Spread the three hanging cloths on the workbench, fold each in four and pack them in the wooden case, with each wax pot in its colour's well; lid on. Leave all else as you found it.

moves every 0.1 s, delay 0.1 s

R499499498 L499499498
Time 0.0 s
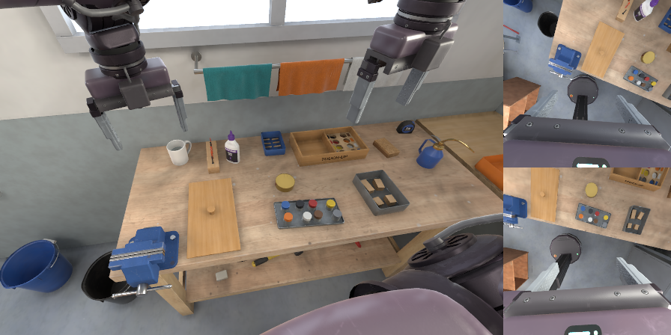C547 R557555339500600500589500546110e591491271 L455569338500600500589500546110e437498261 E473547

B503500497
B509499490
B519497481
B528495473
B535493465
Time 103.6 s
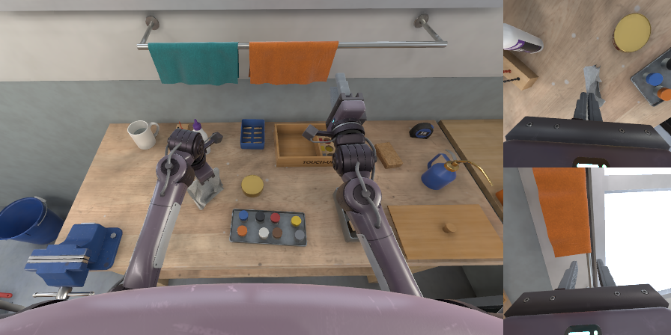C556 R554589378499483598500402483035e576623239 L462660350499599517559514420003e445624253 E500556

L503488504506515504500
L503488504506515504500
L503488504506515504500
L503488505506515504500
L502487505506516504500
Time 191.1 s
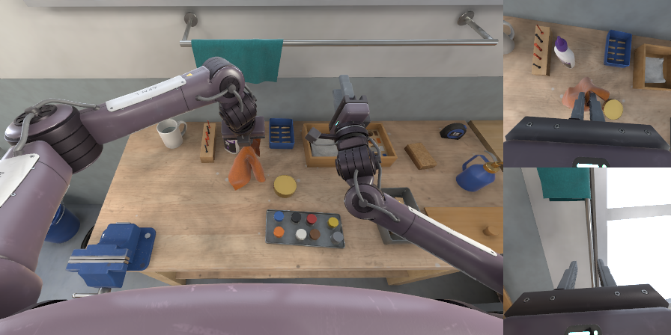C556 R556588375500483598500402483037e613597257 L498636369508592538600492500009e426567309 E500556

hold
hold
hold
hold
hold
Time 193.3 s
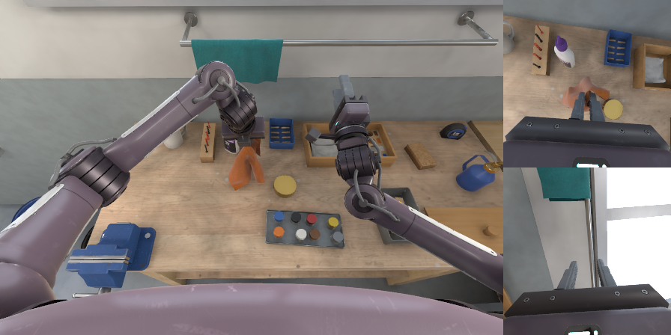C556 R556588375500483598500402483037e613597257 L498636368508592538600492500009e431586303 E500556

L489489489503506501500e479488501
L483484483505510502500e469484499
L479482478505513503500e463484495
L477483475505515503497e460482491
L476487473506515503500e458480487
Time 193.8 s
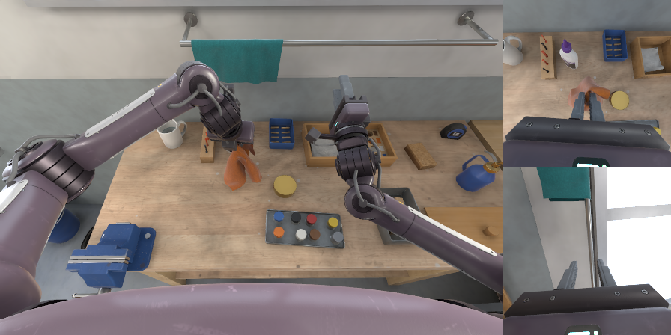C556 R556589375500482598500402482037e613598257 L489628360512589544598497479009e414578301 E500556

L476493472505513502500e457480483
L476497472503511500500e458481478
L476499472503509499500e459488472
L475500471503508498500e463493466
L475499471502508498500
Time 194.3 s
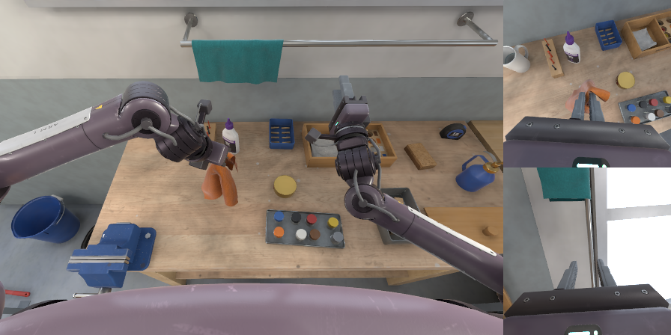C556 R556589375500483598500402483037e613598257 L476627344521585547591500460008e391570287 E500556

L476498471502508498500
L478499471503509499500
L479500470503509499500
L481502469502508499500
L484506469500506500500
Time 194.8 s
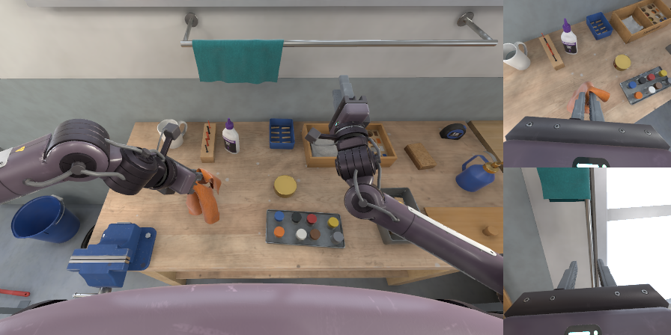C556 R556589375500482598500402482037e613598258 L464627329531583547584500445008e375563263 E500556

L489516475497503502500
L495526485495501503500
L504529502493500504500
L512526516492500505500
L516524522493500505500
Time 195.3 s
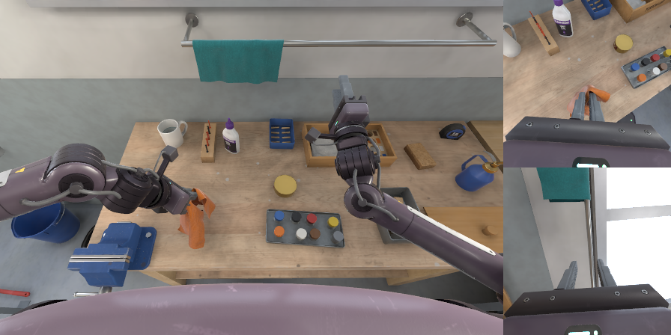C556 R556589376500483598500402483037e613598258 L464639325527589538582499443008e378568267 E500556

L516523522495500505500
L515522521496500504500
L515522521496500503500
L515522522496500503500
L516521523496500503500
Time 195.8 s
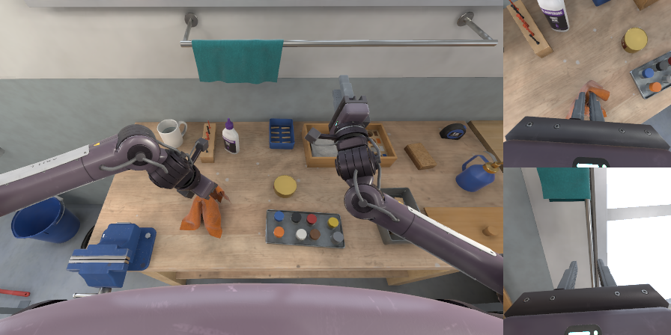C556 R556589375500482598500402482037e613598258 L472653338521593529582500443008e392578284 E500556

L516521524496500503500
L515521524496500503500
L515520523495500504500
L515520522495500504500
L516521522495499504500
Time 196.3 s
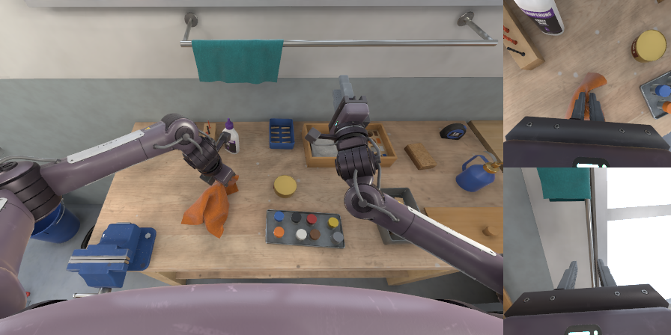C556 R556589375500483598500402483037e613598257 L481665351515597520582499442008e410583296 E500556

L515521523495499504500
L514522523495500504500
L513522521495500504500
L510517517496500503500
L506512511497500502500
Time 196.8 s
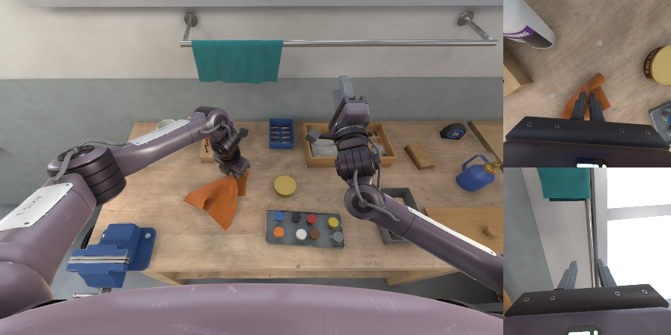C556 R556589375500483598500402483037e613598257 L488677363507599510582499442008e435584305 E500556

L502507505
hold
hold
hold
hold
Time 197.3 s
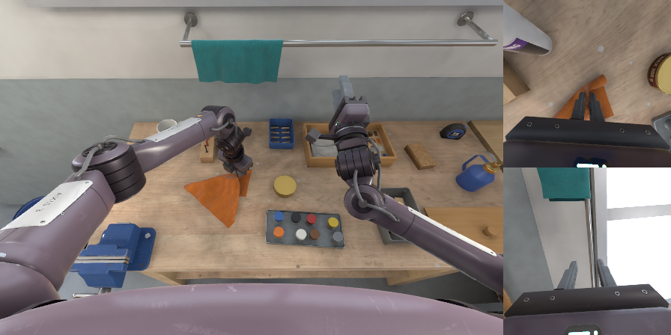C556 R556589375500483598500402483037e613598257 L489679365507599508582499443008e440584306 E500556

hold
hold
R499499498500500500497 L499499498500500500526
hold
hold
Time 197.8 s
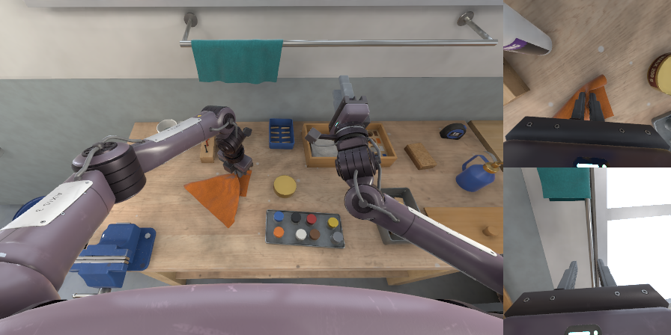C556 R556589375500483598500402483037e613598257 L489679365507599508582499443008e439584305 E500556

hold
hold
hold
Re501496506
Re504491510
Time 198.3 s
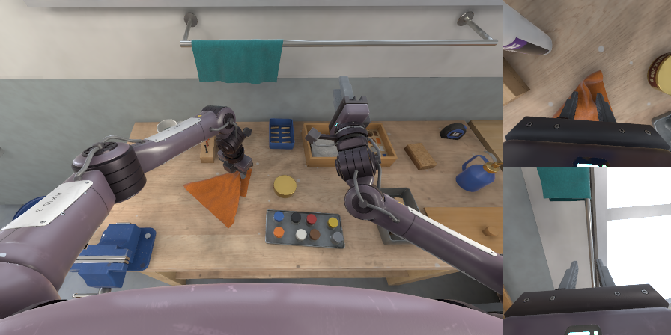C556 R556589375500483598500402483034e613597258 L489679365507599508582499443034e440584305 E500556

Re506488513
Re505487513
Re504487513
R498503497498500500500 L499497499
R498510495494500500500e503494502 L499494498500501500500
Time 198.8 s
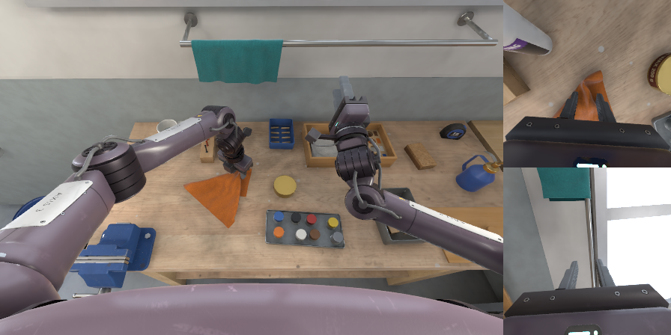C556 R556589375500484599500401484034e616590263 L489679365507599508582499443034e439584305 E500556

R497519491489500500500e504494499 L498490498501503500500
R495527488485500500500 L498487498501504501500
R492532486483500500500 L498486498500505501500
R491533486482500500500 L498486497500505500500
R490533485481500500500 L497488497501505500500
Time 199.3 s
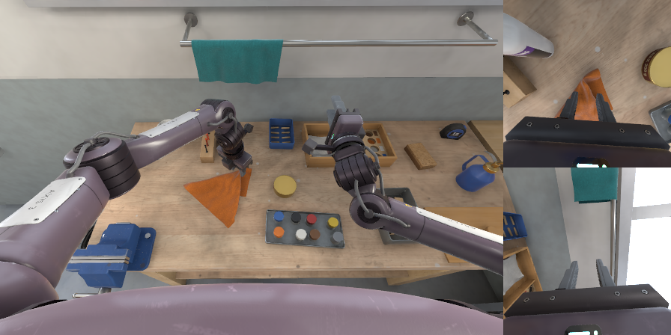C556 R553605369500512599500401512034e619588261 L489672365506599509577501436034e436582306 E500556

R488532485481500500500 L496489498501505501500
R487531484482500500500 L497491498500506501500
R486531483482500501500 L497494497500507501500
R485531482483502501500 L495496496500510501500
R483529481485504502500 L492497496500515501500
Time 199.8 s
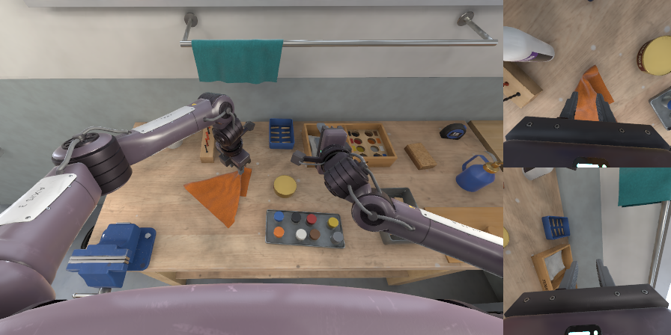C556 R547623361501545589502411545034e618589260 L487668364506599509568503426034e433580307 E500556

R478528481486506502500 L488498496501517501500e492493502
R475528481486507502500e478522512 L485498496501518501500
R472527480486506503500e477520513 L481498495500518501500
R470527479486506503500 L479498494500518502500
R468527479486506502500 L478498493501518502500
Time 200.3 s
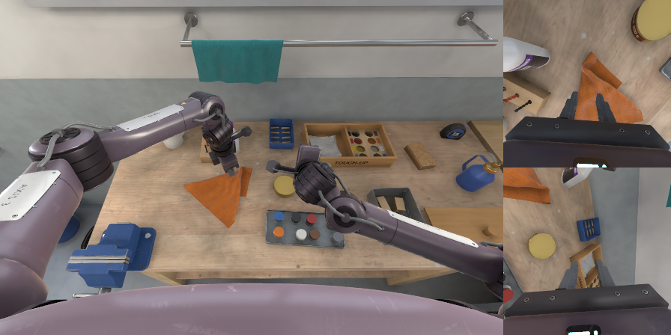C556 R534638351508567574512426566034e607600266 L479668362505600507539505408034e426576306 E500556

R466526478486506502500 L477499493501519501500
R465525478486507503500 L475499493500519501500
R465525478486507503500 L475498493500518502500
R466525479486506502500 L475499493500518502500
R467524480487506503500 L476499494500518502500
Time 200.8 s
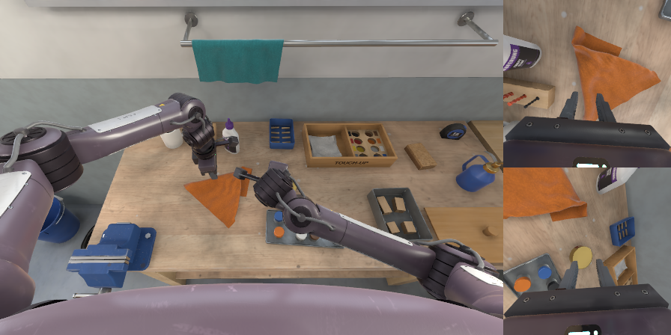C556 R516653340513585552524447581034e587613268 L466667359505600506504506400034e415573304 E500556

R468523480487507503500 L478499494500518501500
R470522480487507504500 L480499494500518501500
R471521481488508506500 L481501494500518502500
R473521482490510509500 L483503494500518502500
R473520484492511511500 L484507495500518502500
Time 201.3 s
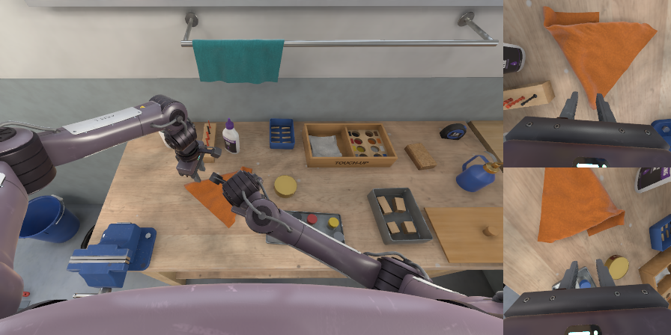C556 R498667329508596527544472585034e567621262 L454669356504600504466505406034e409570301 E500556

R473519484492511511500 L484511495499518502500
R474518485492512511500 L484513495499518502500
R474518485492512511500 L484515495500518502500
R477515487493510510500 L487514495500516502500
R482511490495508507500 L490511496499513501500
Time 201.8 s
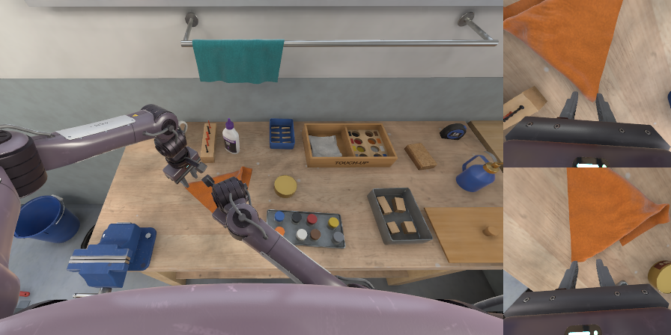C556 R484676322494599513563494577034e550624250 L446676354502600502439503421034e407571300 E500556

R490506494497505505500 L495506497500508501500e504497504
R497502497 L499502498e503498503
hold
L501499499500500500500
hold
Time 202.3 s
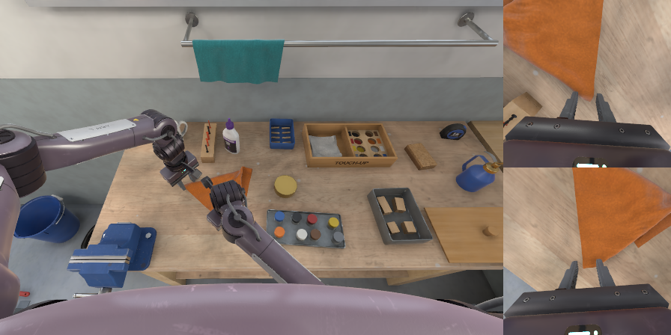C556 R481678320490599511567499574034e546624248 L444678354501600502433502425034e407570300 E500556

hold
hold
hold
R503499499 L503499498
hold
hold
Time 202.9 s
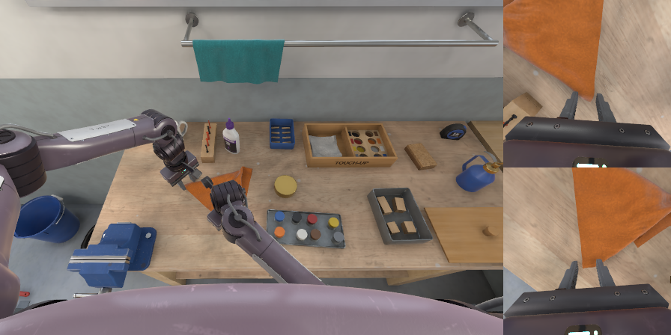C556 R482678320491599511567498574034e547624248 L445678354501600502434502425034e407570300 E500556

hold
R501502499 L501501499500500500495
R501505499 L501504499
R501507499 L501507499
R502509499 L500509499
R502511499 L500510498
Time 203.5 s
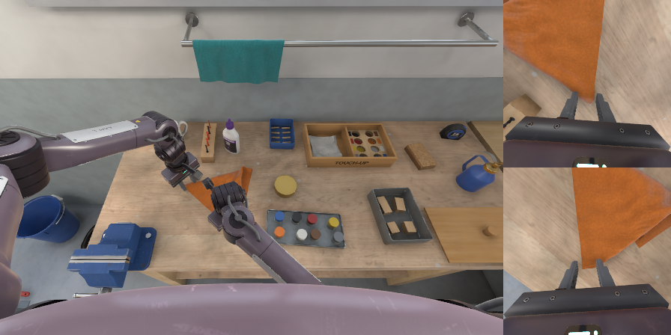C556 R482680320491599511567498574034e546624247 L445681354501600502434502425029e409572300 E500556

R501510499500500500500 L500510498
R501508499 L500508499
R501505500 L500505499
R501502499 L501502499
hold
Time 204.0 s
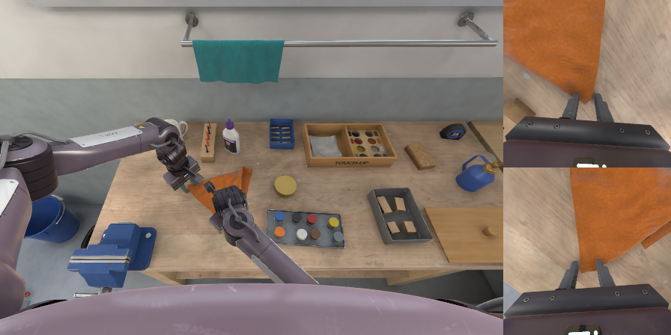C556 R482685321491599511567498574034e545624247 L445685354501600502434502425029e410574301 E500556

L501502499499500500500
hold
hold
R502502499499500500495 L500502498500500501495
hold
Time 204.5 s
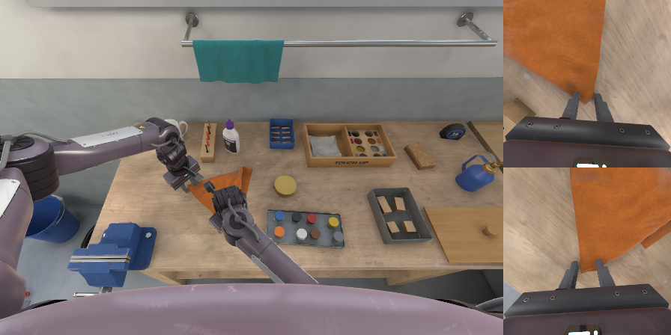C556 R482685321491599511567498574034e545624247 L445685354501600502434502425029e410574301 E500556

hold
L500502498499500500495
R501502499500500500495 L500502498
L500502497499500501495
R501502498500500500495
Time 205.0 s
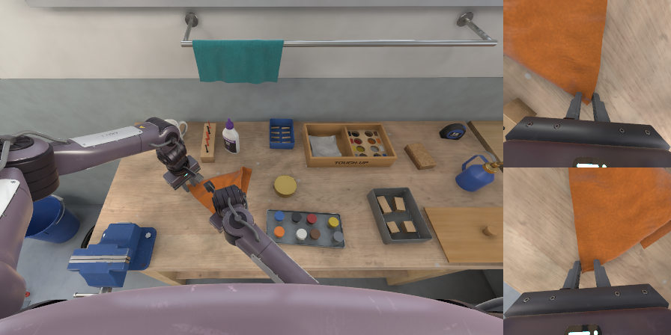C556 R482684321491599511567498574024e545624247 L445685354502600502434502425016e410574301 E500556

L499502497499500500495
R501502498499500500495
L499502497500500501497
R501502498499500500495
L499502498499500501497
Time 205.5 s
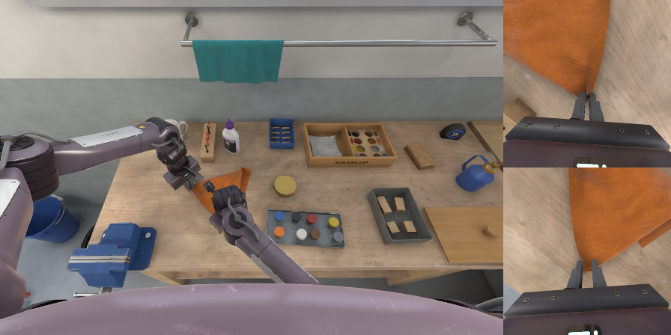C556 R482684321491599511567498574011e545624248 L445685354501600502434502425007e410574301 E500556

R501502498500500500497
hold
R501503498500500500497 L500502498500500500500
hold
hold
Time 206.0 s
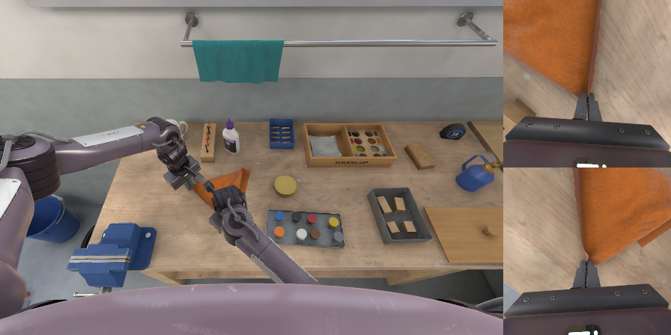C556 R482684321491599511567498574002e545624248 L445685354501600502434502425002e410574301 E500556

hold
hold
R501503498499500500497e502501501 L500502498500500500497
Re507501503
Re508501504
Re508500505
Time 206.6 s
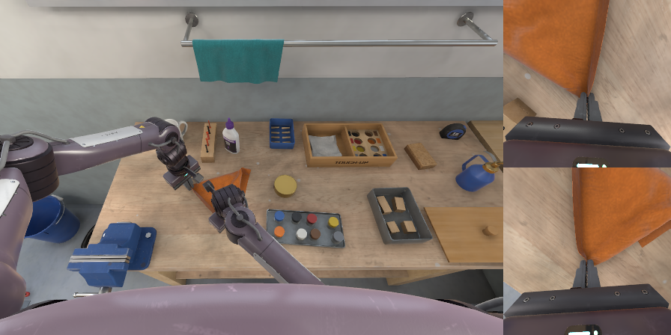C556 R482684321491599511567498574002e548624249 L445685354501600502434502425002e410574301 E500556

Re507500506
Re506500507
Re505499508
Re505498510
Re504498512
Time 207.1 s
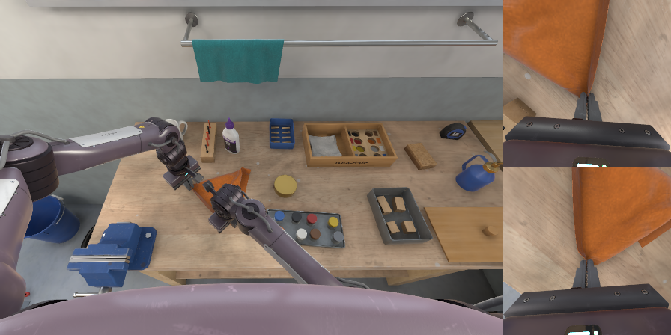C556 R482684321491599511567498574002e551624253 L445685354501600502434502425002e410574301 E500556

Re504498513
Re503497515
Re503496517
Re504495519
Re504494521
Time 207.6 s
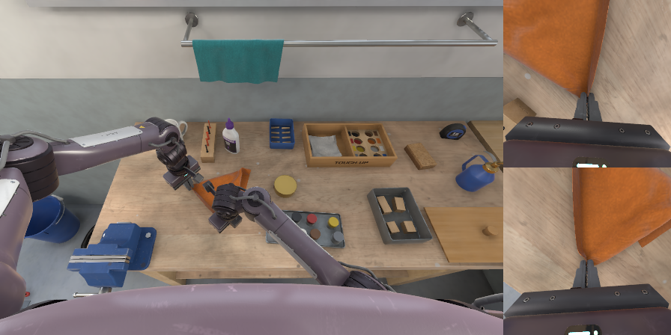C556 R481684321491599511567498574002e554622261 L445685354501600502434502425002e410574301 E500556

Re505492523
Re506491525
R501502499e506489527
Re509484536
Re509483534
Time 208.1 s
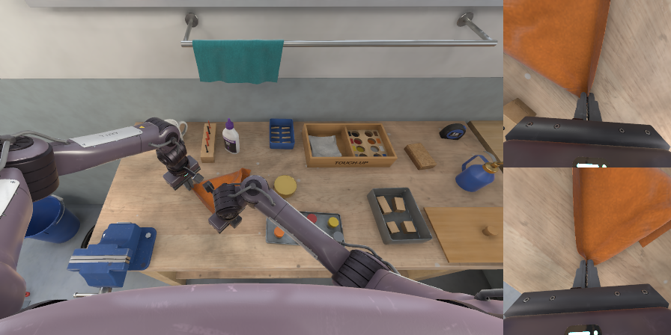C556 R481684321491599511567498575002e556618272 L445685354501600502434502425002e410574301 E500556

Re510478539
R502502498500500500500e512469551
Re514459563
Re508465546
R507497500499500497500e497480524 L500497498501499499500
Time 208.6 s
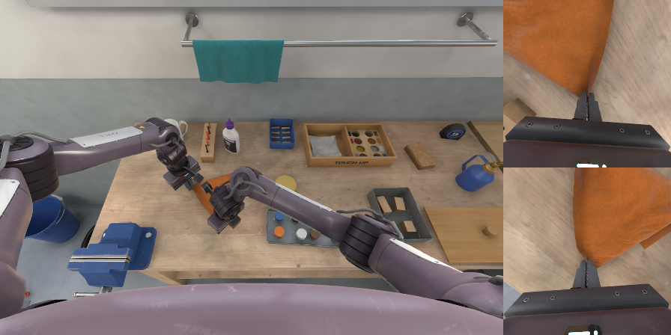C556 R481685321491599511567498575002e560606290 L445685354502600502434502425002e410574301 E500556

R506491501500499493500 L500490499503498498500
R505481503501497490500 L502480500506497496500
R504474504502496488500e473475520 L502473499508496494500
R507471507505494488500e476454534 L503470499508494493500
R511470511507492489500e483445536 L504470500509491493500
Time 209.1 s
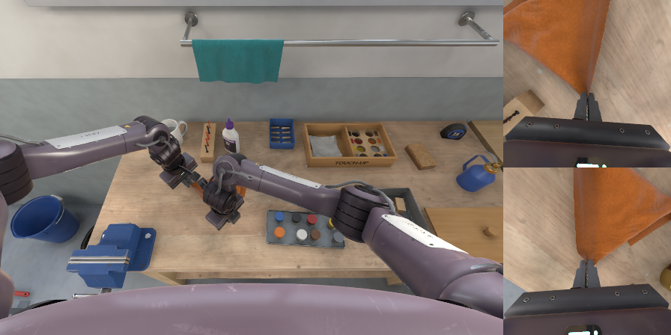C556 R483676322505599513562487578002e550593300 L445676354508599511439514422002e398569293 E500556

R516472514507491492500e493451528 L505471500509490494500
R520473515507490494500e502459520 L507472499509489495500
R521473516508489495500e506462516 L508473499508489496500
R520474517509489495500e506463513 L508475499508489495500
R517474517509489495500e503463510 L506475500509490495500
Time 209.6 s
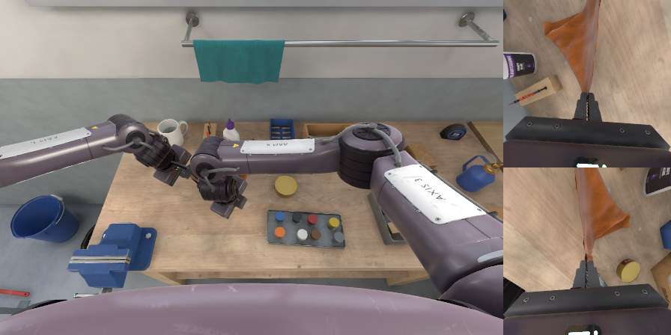C556 R492661331514594530543467584002e552570311 L448660354514594530457533416002e388565284 E500556

R514474517508490496500e503461508 L505474501509490496500
R514473518508490497500e505458506 L506473502508490497500
R514473518508490497500e505458505 L507472502508490498500
R514473518508490497500e506461500 L507472503508490498500
R513472519508490498500e511467499 L506473503508490499500
